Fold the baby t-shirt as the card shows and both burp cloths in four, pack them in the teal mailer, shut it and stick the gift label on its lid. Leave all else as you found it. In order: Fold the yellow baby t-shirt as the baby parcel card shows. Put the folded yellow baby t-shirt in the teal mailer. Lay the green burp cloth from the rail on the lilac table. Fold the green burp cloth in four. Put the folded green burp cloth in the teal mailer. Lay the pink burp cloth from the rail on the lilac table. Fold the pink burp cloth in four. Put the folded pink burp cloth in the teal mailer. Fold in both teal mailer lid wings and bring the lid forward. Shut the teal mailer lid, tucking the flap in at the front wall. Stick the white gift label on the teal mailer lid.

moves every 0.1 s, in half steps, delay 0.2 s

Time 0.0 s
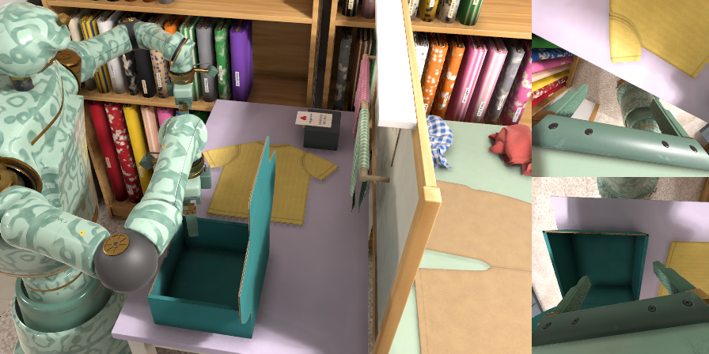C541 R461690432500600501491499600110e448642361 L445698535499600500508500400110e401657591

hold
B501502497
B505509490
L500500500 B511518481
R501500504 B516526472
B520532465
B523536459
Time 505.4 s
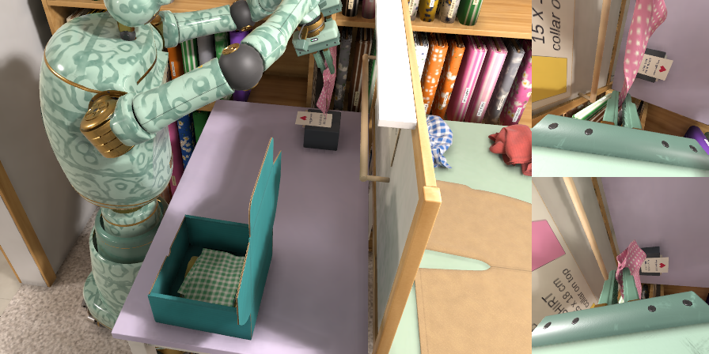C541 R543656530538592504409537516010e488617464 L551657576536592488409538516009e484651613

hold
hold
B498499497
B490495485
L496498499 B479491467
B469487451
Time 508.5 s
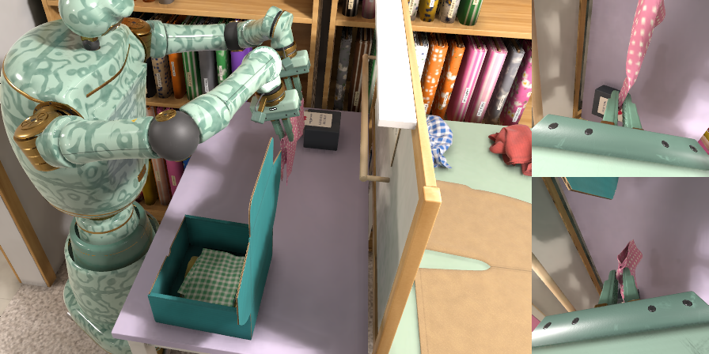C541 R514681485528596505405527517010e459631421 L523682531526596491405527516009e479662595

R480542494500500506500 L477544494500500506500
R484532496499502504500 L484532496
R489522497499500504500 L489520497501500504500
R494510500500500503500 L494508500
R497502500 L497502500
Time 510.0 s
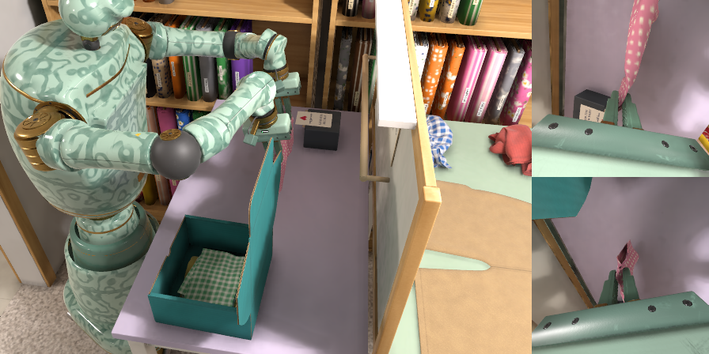C541 R508694483523597505404522517010e459637418 L516695529521597491404522516009e477669596

R470528490500500503500 L470528493499502501500e492524503
R469528491 L470528493500502503500e493526501
R469526494500500503500 L472526494
R470524496 L472524494501500501500
R470524493 L472524494
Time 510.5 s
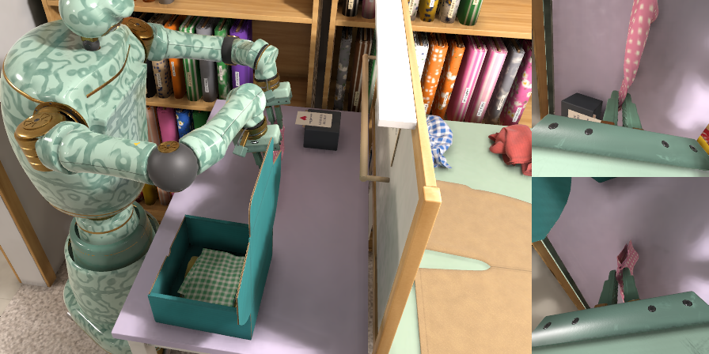C541 R501701481522597505404521517010e458641413 L509702528520598491404521517009e475674597

R469524494500500503500 L470526496500500503500
R470524496 L470526496500500503500
R472524497500500503500 L469524497500500503500
R469524497 L469524497
R467524499501500501500 L469524497500500503500
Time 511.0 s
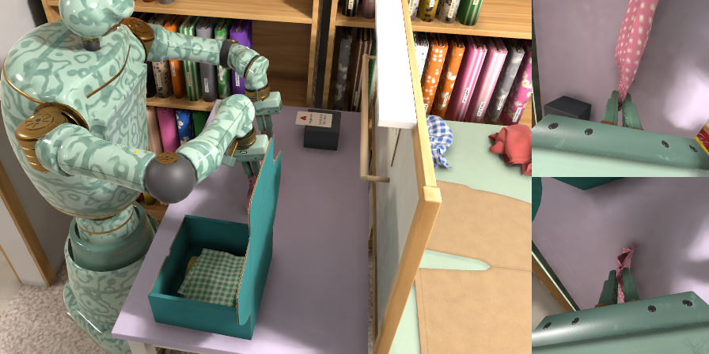C541 R493707480520598505403519517010e457645410 L501709527518598491403520517009e473678598

R469524500500500503500 L470524499
R469524500500500503500 L470522501501500501500
R470522501500500503500 L469522503501500501500
R470522501500500503500 L469522503501500504500
R469522503500500503500 L469522503e487518504
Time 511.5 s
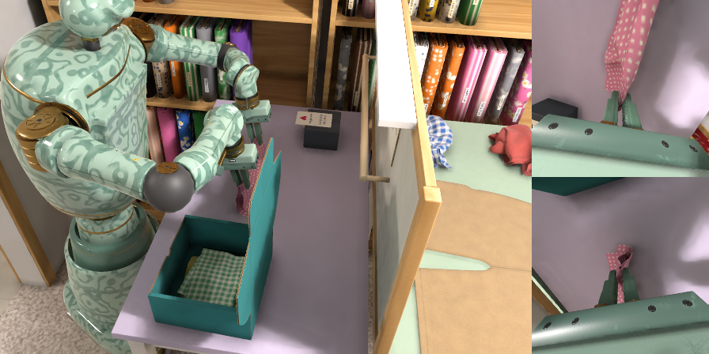C541 R486714480519598505403518517010e456649408 L494715527517598492403518517009e470681599

R469522503500500503500 L470522504500500503500
R467522504500500503500 L469522503500500503500
R469522503499500504500 L469522503
R469520503 L470520504501500504500
R470518504500500503500 L470520504
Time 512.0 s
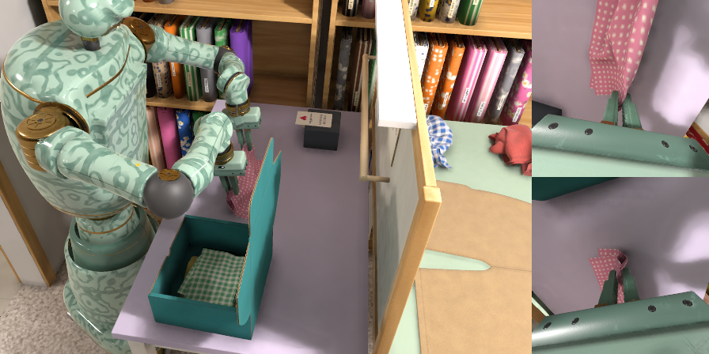C541 R478720481516599505403515517010e456653408 L486721527514599492403515517009e467685601

R469518506500500503500e501506504 L470518504500500503500
R469518506499500504500 L470516504500500503500
R472514506500500506500 L472514506501500504500
R473514504 L473514504
R473512504501500504500 L473514504501500504500
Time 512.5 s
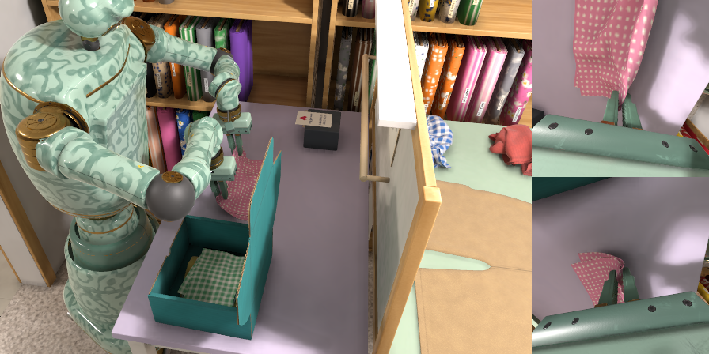C541 R470725482513599505402512517011e456655409 L478726529511599493402512517009e464687603

R473512504 L473512504501500504500
R473510504500500503500 L473510504503500503500
R473510504501500504500 L475510503503500503500
R473510504501500504500 L475510503501500504500
R475510506500500503500 L475510506501500504500e492512503
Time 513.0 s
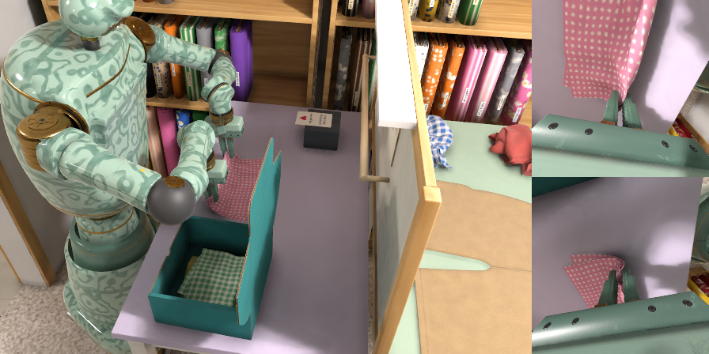C541 R463728483510599505402509517011e456658409 L472729530508599494402509517009e463689604

R472510506500500503500 L472510506e489512503
R469510506 L469510506501500501500
R473508504500500503500 L472506506500500503500
R479506504500500503500 L476506504501500504500
R486502503
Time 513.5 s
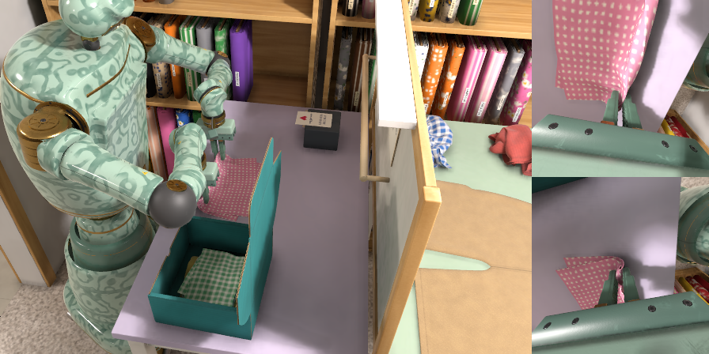C541 R457731484508600506402507517011e456661410 L465732531506600495402507517009e461691605

hold
R499500499
hold
hold
hold
R496500501500498500510 L496500501499500499510
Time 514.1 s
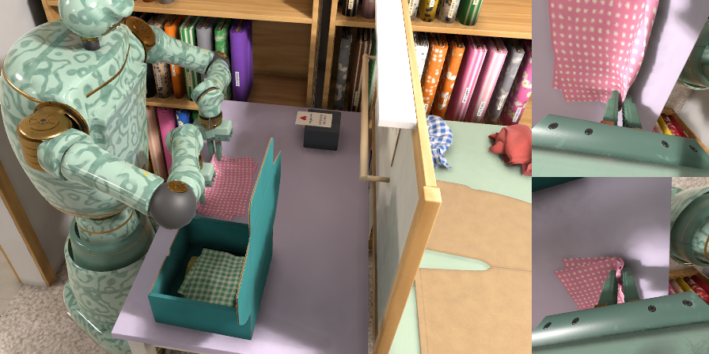C541 R455731485507600506402506517011e456662411 L463732531505600496402505517009e461691605

R493500501501496501517 L492500503499500499519
R489500503501496501500 L486500503
R487498501500496500510 L484498501500500500510
R486498503500494500500 L487498501
R489496503 L492496503
R496490501500496500500 L496490501501500501500
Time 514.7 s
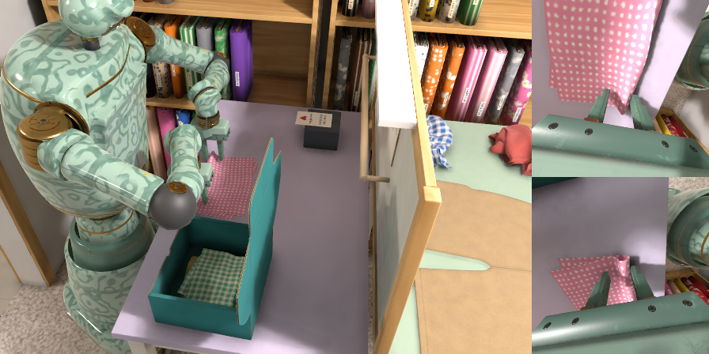C541 R453731485506600506401505514038e456662411 L461732532505600495402506517038e460691606

R503480500500498503500 L500480500
R507468499 L507468499500500503500
R513462499500498503500 L511462497501500504500
R516464499500498503500 L516464499501500504500
R518470499 L518470499
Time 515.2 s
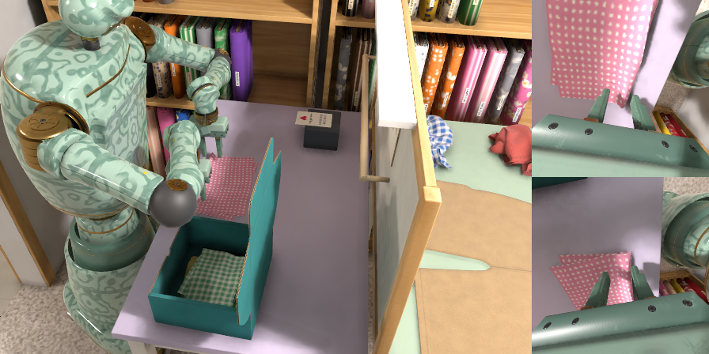C541 R453726485504600507401504511038e456659410 L461727532504600495402505517038e464686605

R525480497500500503500 L525480497500500503500
R533488496497500503500 L533488496e507496493
R545494494497500503500 L542492494501500504500e507500490
R554494494497500503500 L552494496
R558492493497502503500 L559494494501500501500
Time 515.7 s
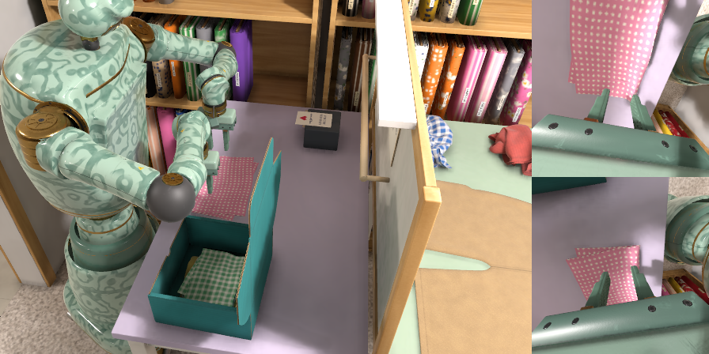C541 R460721484502600506401501511038e456655410 L468722531501600496402502517038e467682603

R558494493 L561494493
R557496494497502500500 L555494493501500501500
R551496494497500500500 L548496494
R538496496496500501500 L537496497
R525498497 L525496497
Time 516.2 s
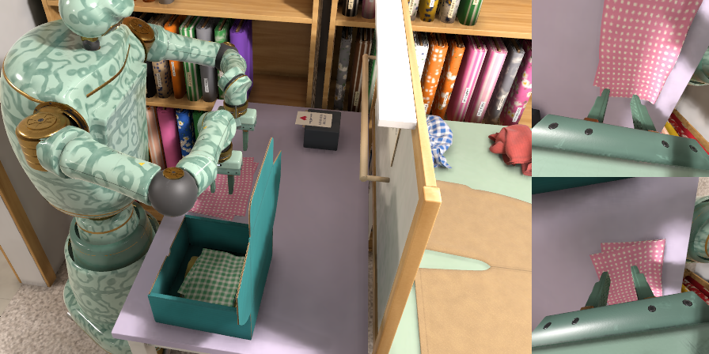C541 R475720483499600503401499512038e458653412 L483721529498600498402499517038e470681600

L513498499500500500500
R503498500
R500498500
hold
hold
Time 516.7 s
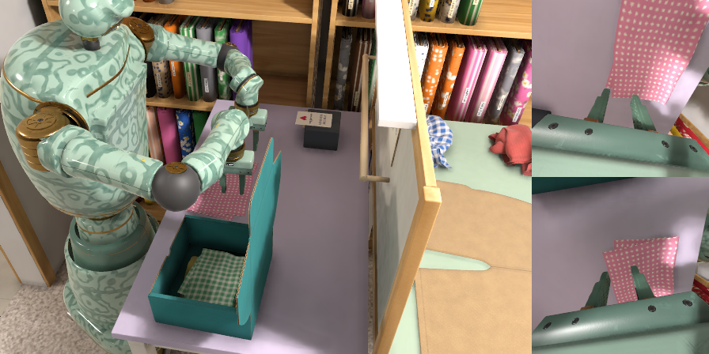C541 R479719482499600502401498512038e458652413 L487720529498600498402499517038e471680599

hold
L499500501500492500500
R499500499500502500500 L499500501501484499500
R500502500 L500500503501478499500e499500501
L499500504500474500500
R501502501501500501500 L499502504500472500500
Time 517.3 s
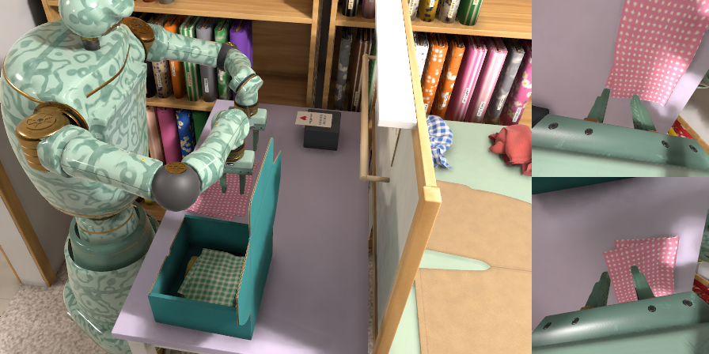C541 R479719482499600502401499512038e458652413 L487721529499600498401499510038e471680599

R501502501 L497502506500470500500
R503504500 L497504506500468500500
R503504500 L499504507500466500500
R503506500499502501500 L499504507501464499500
R503506500 L499504507501464499500
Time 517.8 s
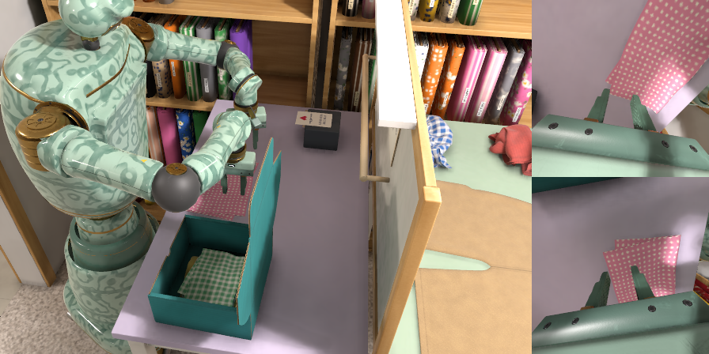C541 R480720482498600503401498513038e458653413 L487722530499600498401499483038e470679601

R504506501 L499504507500464500500e496502507
R504506501 L497504508500466500500
R504508501 L497506506500466500500
R504508501 L499506504500466500500
R504508501501502501500 L499506504500466500500
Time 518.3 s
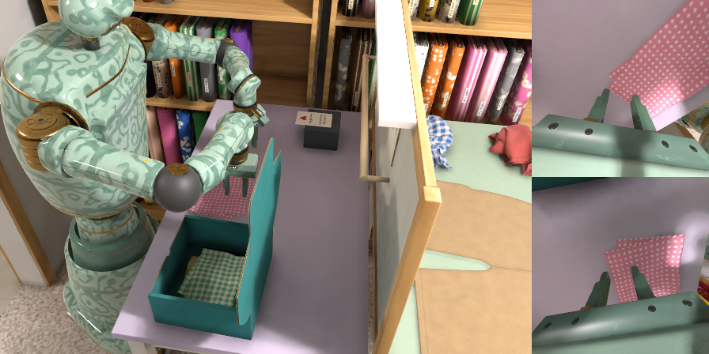C541 R481722482497600502401497513038e459654414 L487723532500600499412500453038e470678603

R504508501 L497504506499468499500
R503508500 L496506504497468500500
R503508500 L496508504499466501500
R504508501 L497508503499464501500
R504510501499502501500 L500508503497464500500
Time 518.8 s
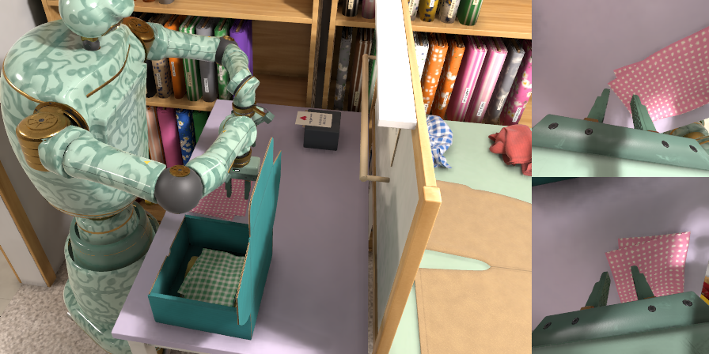C541 R482725483497600503401496514038e459656415 L486725533501600498430499429038e469677605

R503510500 L497510503496466501500
R503510500 L496510504497466500500
R503508500 L497510503499466501500e493510504
R503508500 L499510501499468501500
R501510501 L499512501499472501500
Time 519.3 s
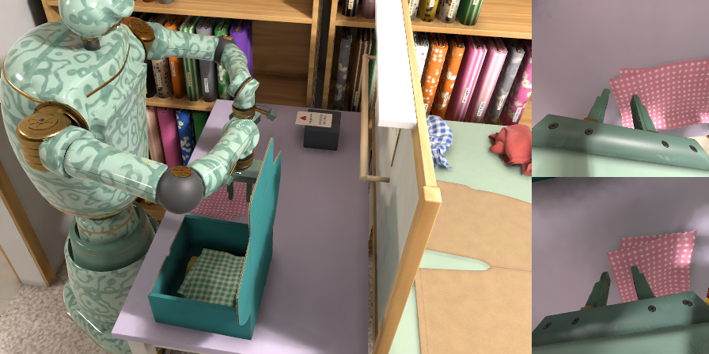C541 R484727483496600502401496515038e459657416 L486727534501600497456497410038e467678606

R501510501 L499510501497474500500
R500508500501502501500 L499510501497476500500
R500508500 L499510501500480500500
R500510500 L499512501500488500500
R500512500e501500504 L497512500
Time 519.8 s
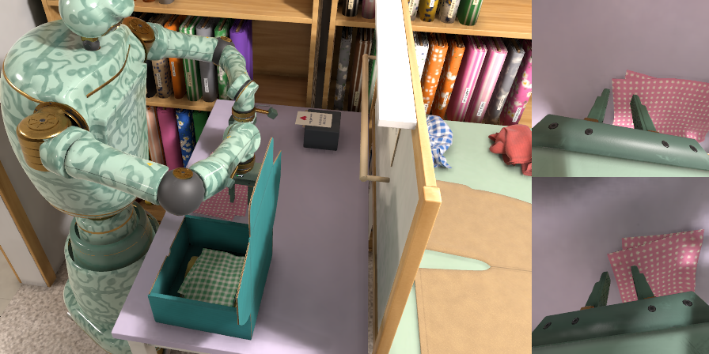C541 R484730483495600503401495516038e459659416 L486730535501600495479496402038e466680607

R500512500 L499512501
R500508500 L500508500
L499504499
hold
hold
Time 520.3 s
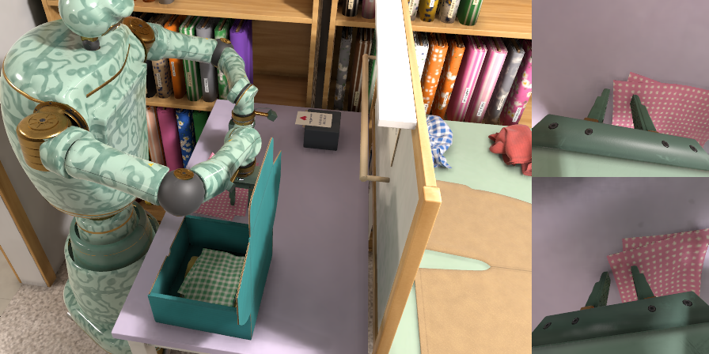C541 R485733483495600503401495516038e459660417 L486733535501600495483495402038e465681607

L500500500
R500500500
R500502500 L497502500
R500504500 L492504500
R497504500 L489506500
R497506500499498499500 L492504500
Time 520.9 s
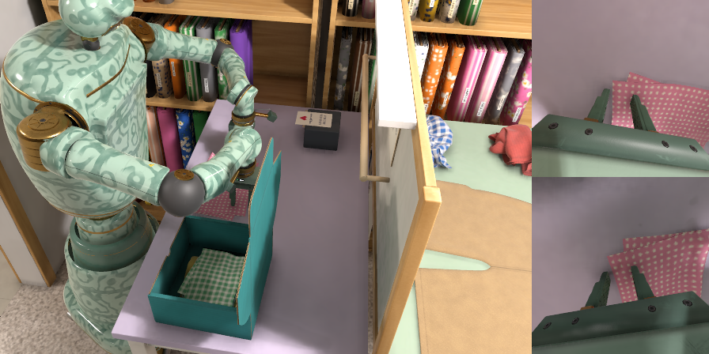C541 R485733483495600503401495516038e459660417 L485734535501600495483495402038e465681607

R499506499 L494504500
R500504500 L497504500
R500504500 L499506499
R499506501500500500496 L500504500500500500495
R497506500 L499504499
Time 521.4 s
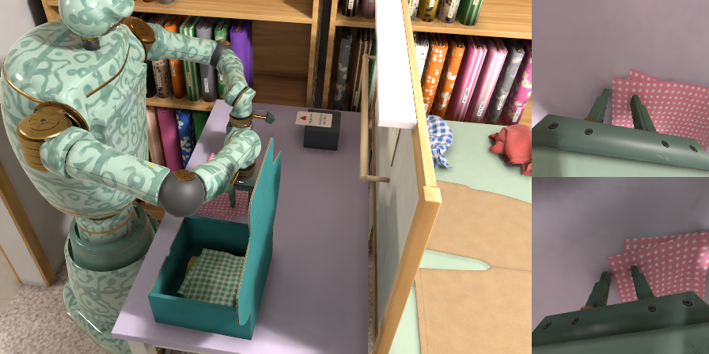C541 R485735483496600502401495515038e459661417 L484736534501600495483495402038e465682607

R496506501500500500495 L500504497500500500496
L499506496
R496506501500500500495 L499506496500500500495
R494506500 L499508496
R494506500501500499496 L499506496500500500496
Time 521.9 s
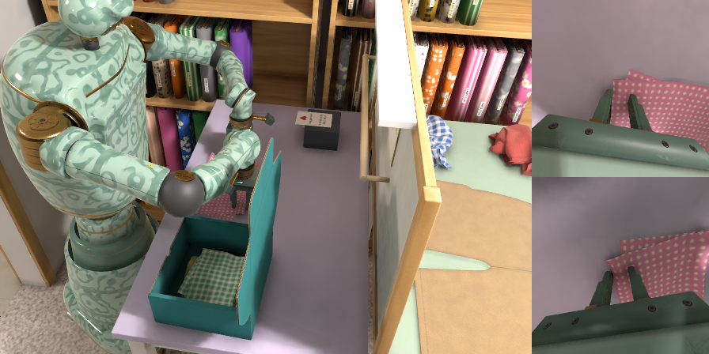C541 R484735483495600502401495515024e459661418 L484736534502600495483495402024e465683607

hold
R497504500500500500496 L499504496500500500495
R494506500
R494506500500500500495 L500506497500500500495
R494504500 L499504496
